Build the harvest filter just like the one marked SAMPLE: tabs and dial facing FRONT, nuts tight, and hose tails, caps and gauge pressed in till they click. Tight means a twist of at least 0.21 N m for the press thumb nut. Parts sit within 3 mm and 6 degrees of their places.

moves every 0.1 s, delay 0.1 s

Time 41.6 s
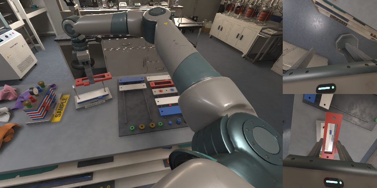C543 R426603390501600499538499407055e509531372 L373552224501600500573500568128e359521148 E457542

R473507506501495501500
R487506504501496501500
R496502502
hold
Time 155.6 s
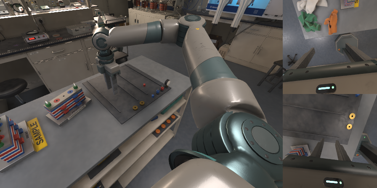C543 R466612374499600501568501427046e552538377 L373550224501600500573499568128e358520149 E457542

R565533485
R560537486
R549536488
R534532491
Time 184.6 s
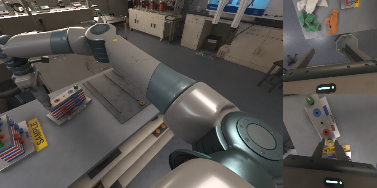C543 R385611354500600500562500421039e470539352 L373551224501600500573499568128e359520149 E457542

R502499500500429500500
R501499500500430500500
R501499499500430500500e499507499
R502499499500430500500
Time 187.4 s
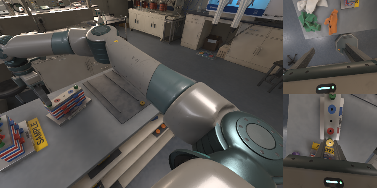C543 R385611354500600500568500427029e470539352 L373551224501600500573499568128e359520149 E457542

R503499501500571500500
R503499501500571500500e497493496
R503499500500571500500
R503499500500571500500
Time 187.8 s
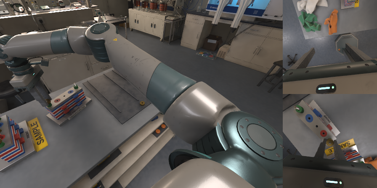C543 R385611354500600500496500400029e471536352 L373551224501600500573499568128e359520149 E457542

R503499500500571500500e494494495
R503499500500571500500
R503499500500571500500
R503499500500571500500e495495495
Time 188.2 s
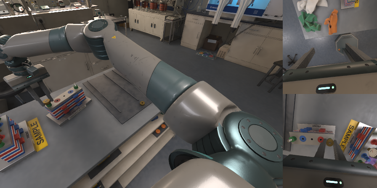C543 R385611354500600500427500432029e470534351 L373551224501600500573499568128e359520149 E457542

R503499500500570500500
R502499500500570500500e495492493
R502499500500571500500
R502499500500571500500
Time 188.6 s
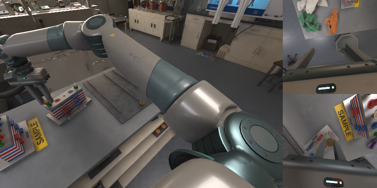C543 R385611354500600500400500503029e470531350 L373551224501600500573499568128e359520149 E457542

R502499500500571500500e495495494
R502499500500571500500
R502499500500571500500e495493493
R502499500500559500500
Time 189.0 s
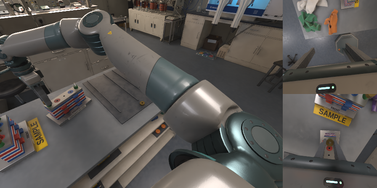C543 R385611354500600500432500573029e469529348 L373551224501600500573499568128e359520149 E457542

R502499500500538500500
hold
hold
hold
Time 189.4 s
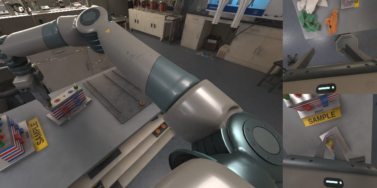C543 R385611354500600500468500595029e469528348 L373551224501600500573499568128e359520149 E457542

hold
R502499500500500500510
hold
hold
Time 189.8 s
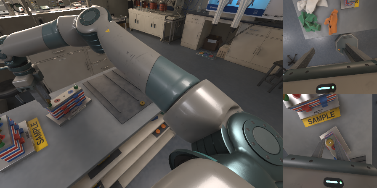C543 R385611354500600500469500595039e469528348 L373551224501600500573499568128e359520149 E457542

hold
R502499500500497500500
R502499500500478500500e497505499
R502499500500457500500
R502499500500440500500e499510502
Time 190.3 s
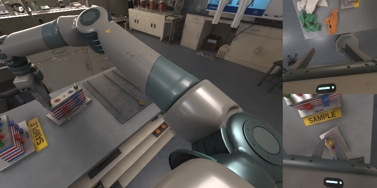C543 R385611354500600500452500588039e469528348 L373551224501600500573499568128e359520149 E457542

R501499499500433500500
R501499500500430500500e498512502
R502499499499429500500
R502500500500429500500e498511502
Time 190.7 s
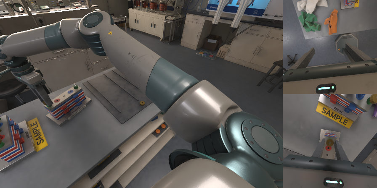C543 R385611354500600500405500531039e470531349 L373551224501600500573499568128e359520149 E457542

R502499500500429500500
R502499500500429500500
R502499500500429500500e496509500
R501499499500430500500
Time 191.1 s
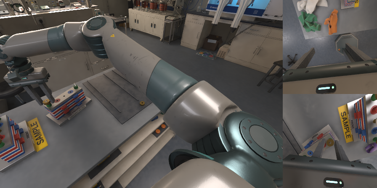C543 R385611354500600500411500454039e470534351 L373551224501600500573499568128e359520149 E457542

R501499500500430500500
R502499499500430500500e497509500
R502499500500429500500
R502499500500429500500
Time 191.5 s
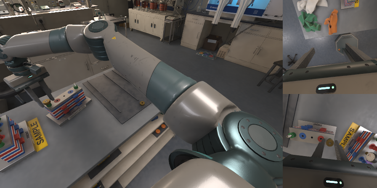C543 R385611354500600500469500405039e470536351 L373551224501600500573499568128e359520149 E457542

R502499500500429500500e497507499
R502499500500429500500
R501499500500429500500
R501499500500429500500e496507498
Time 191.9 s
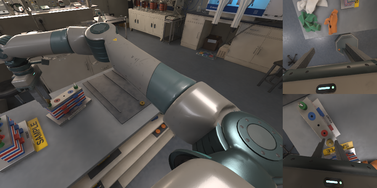C543 R385611354500600500546500411039e470538352 L373551224501600500573499568128e359520149 E457542

R502499500500429500500
R502499500500430500500
R502499500500430501500e500506501
R501499500500430501500
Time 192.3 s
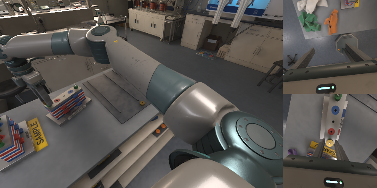C543 R385611354500600500595500469039e470540352 L373551224501600500573499568128e359520149 E457542

R502499500500429501500
R502499499500429500500e497505498
R502499499500429500500
R501499500500429500500
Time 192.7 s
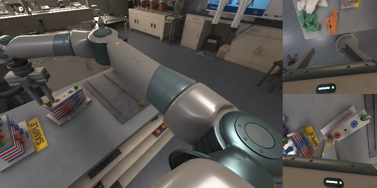C543 R385611354500600500589500545039e471541353 L373551224501600500573499568128e359520149 E457542

R501499500500433500500e498506498
R501499500500451500500
R502499500500472500500
hold
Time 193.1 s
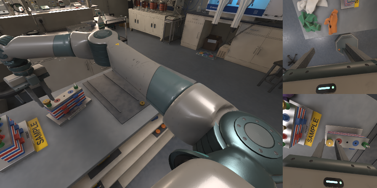C543 R385611354500600500547500588039e470543352 L373551224501600500573499568128e359520149 E457542

R502499500500497501476
hold
hold
hold
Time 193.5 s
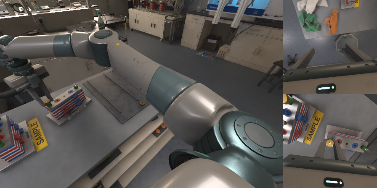C543 R385611354500600500545500589029e471543353 L373551224501600500573499568128e359520149 E457542

R502499500500504500500
R502499500500522500500
R502499500500544500500e497498497
R502499500500561500500
R502499500500569500500
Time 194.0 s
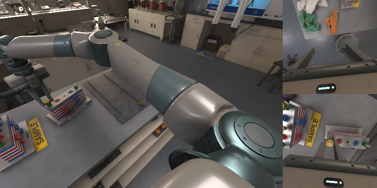C543 R385611354500600500567500574029e471542353 L373551224501600500573499568128e359520149 E457542

R502499500500571500500e496495496
R502499501500572500500
R502499501500572500500
R502499501500572500500
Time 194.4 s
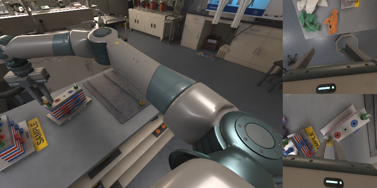C543 R385611354500600500600500505029e471540352 L373551224501600500573499568128e359520149 E457542

R502499501500572500500e496495496
R502499501500572500500
R502499501500572500500
R502499501500572500500
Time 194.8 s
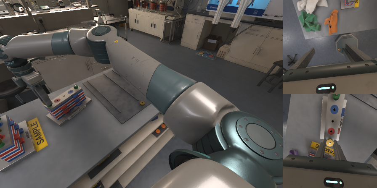C543 R385611354500600500573500432029e470539352 L373551224501600500573499568128e359520149 E457542

R503499501500572500500e498496497
R503499500500572500500
R503499500500572500500
R503499500500572500500e495493495
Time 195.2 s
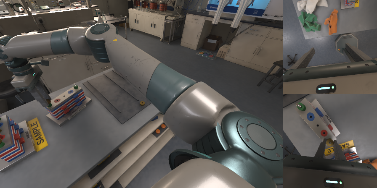C543 R385611354500600500503500400029e471537352 L373551224501600500573499568128e359520149 E457542

R503499500500572500500
R503499500500572500500
R503499500500573500500e496494495
R502499500500573500500
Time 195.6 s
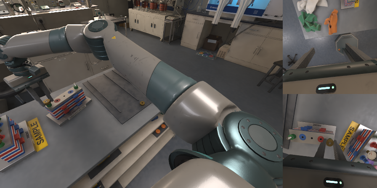C543 R385611354500600500431500427029e470535351 L373551224501600500573499568128e359520149 E457542

R502499501500573500500
R502499501500572500500e496495495
R502499501500572501500
R502499501500569501500
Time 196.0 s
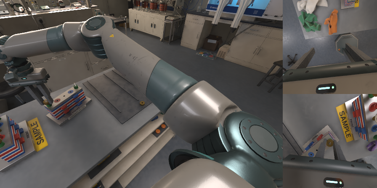C543 R385611354500600500400500498027e470532350 L373551224501600500573499568128e359520149 E457542

R502499501500551500500
R503499501500530500500
Re496498496
R503499501
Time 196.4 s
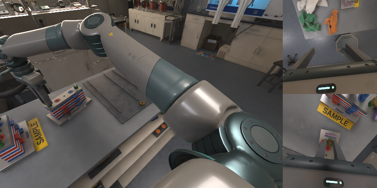C543 R385611354500600500412500548027e470531349 L373551224501600500573499568128e359520149 E457542

hold
hold
hold
R503499501500502500512
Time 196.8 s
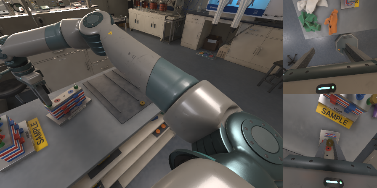C543 R385611354500600500413500549027e470530349 L373551224501600500573499568128e359520149 E457542

hold
hold
hold
R501495499500500500503
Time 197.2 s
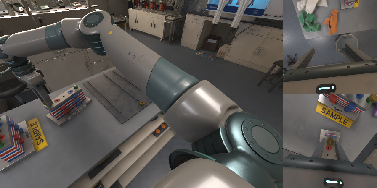C543 R385611354500600500414500551039e470530349 L373550224501600500573499568128e359520149 E457542

R501488499
R502482500500499500500
R502480500500497500500
R504481501500491500500
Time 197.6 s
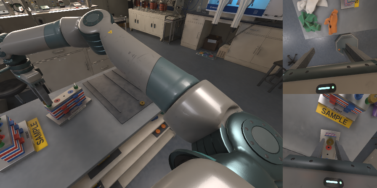C543 R385608354500600500413500550042e470528349 L373551224501600500573499568128e359520149 E457542

R507482501500484500500
R514483503500475500500
R524483505500466500500
R537485507500459500500e533489522
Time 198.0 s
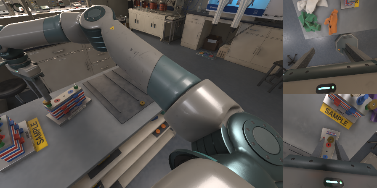C543 R387602354500600500406500533042e473526351 L373551224501600500573499568128e359520149 E457542

R552487510500454500500e546488530
R562492513500453500500e556490534
R570497514500455500500e562496536
R572502515499458500500e565501534
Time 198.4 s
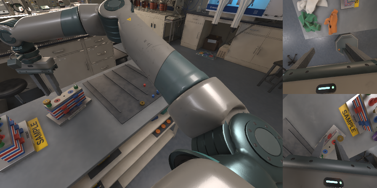C543 R402599358500600501401500484042e491522361 L373551224501600500573499568128e359520149 E457542

R573505515499461499500
R573508515499463499500
R573510515500465499500
R573512514500466499500
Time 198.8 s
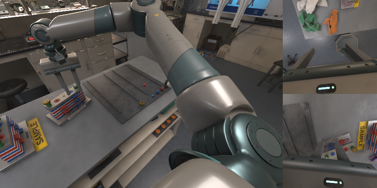C543 R425600362499600500417500444042e513524371 L373551224501600500573499568128e359521149 E457542

R572513514500466499500e565512516
R572515514500467499500
R571516515499467499500
R571518515500467499500
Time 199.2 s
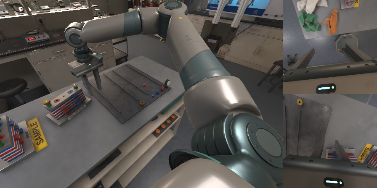C543 R447605367499600501444500417042e535528376 L373551224501600500573499568128e359521149 E457542

R570519514500466499500
R570521514500465499500e566520499
R569522514500464499500e565520495
R568524514500461499500e563522492
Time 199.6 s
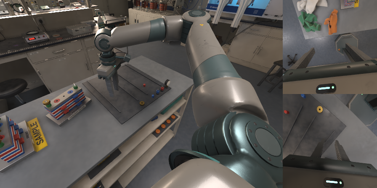C543 R470612372500600500479500402042e557535376 L373551224501600500573499568128e358521149 E457542

R567527513500459499500e562524489
R562529512500456499500e557523487
R555531511500455500500e549522486
R543529508500456500500
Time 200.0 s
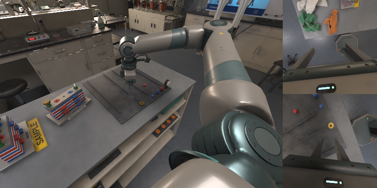C543 R490621376500600500524500403042e576543372 L373551224501600500573499568128e358521149 E457542

R530525505500461500500
R518519503500469499500
R509513501500478499500
R504507501501487500500
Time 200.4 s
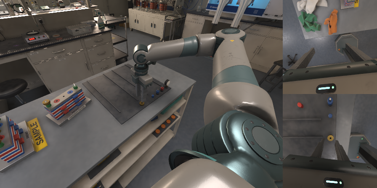C543 R500629378500600500562500421042e583547369 L373551224501600500573500568128e358521149 E457542

R502503499500493500500
hold
R501499499500499500500
hold
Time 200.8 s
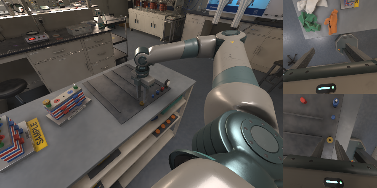C543 R500630378500600500569500427042e584547369 L373551224501600500573500568128e358521149 E457542

hold
hold
hold
R500499499
R499499499
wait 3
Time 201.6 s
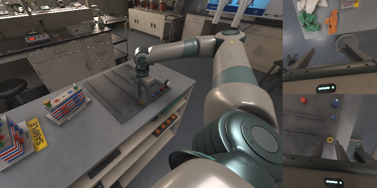C543 R500630378500600500568500427042e583547369 L373551224501600500573500568128e358521149 E457542

R501506499500500500503
R501512498
R501519498
R501522499
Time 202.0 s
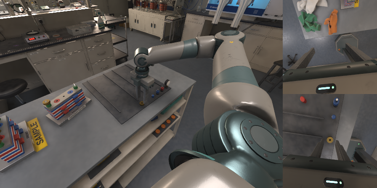C543 R500632378500600500568500427045e583548370 L373551224501600500573500568128e358521149 E457542

R501522499
R501518499
R501512499
hold
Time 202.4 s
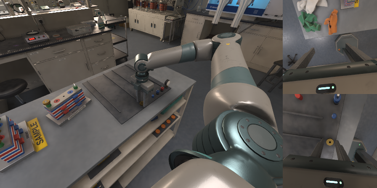C543 R500639378500600500568500427045e582550370 L373551224501600500573500568128e358521149 E457542

hold
R501500499500500500470
hold
hold
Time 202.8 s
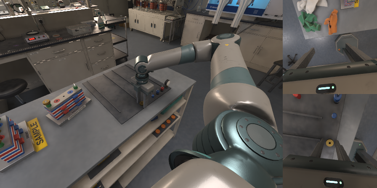C543 R500640378500600500568500427029e582551370 L373551224501600500573500568128e358521149 E457542

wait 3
R501492500e500494500
R500486500
R499480500501497500500
R497479499500494500500
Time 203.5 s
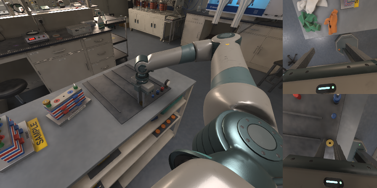C543 R500638378500600500568500427029e582549370 L373551224501600500573500568128e358521149 E457542

R492476499500487500500
R485473500500481500500
R471469501500474500500
R458466502500471500500
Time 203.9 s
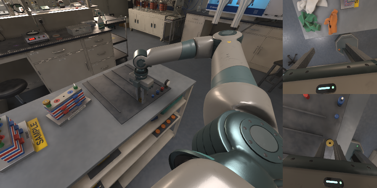C543 R497631378500600500578500438029e579546371 L373551224501600500573500568128e358521149 E457542

R446466503500470500500e446479515
R440468503500471500500e440478514
R436471503501473501500e436480512
R434473503501475501500e436482509
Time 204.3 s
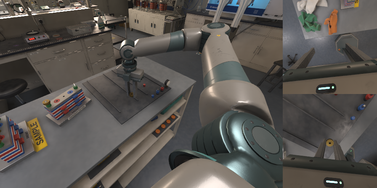C543 R481620379501600500594499467029e562539375 L373551224501600500573500568128e358521149 E457542

R434475502500476501500
R434477503500477501500
R433478503500477501500
R433480503501477501500
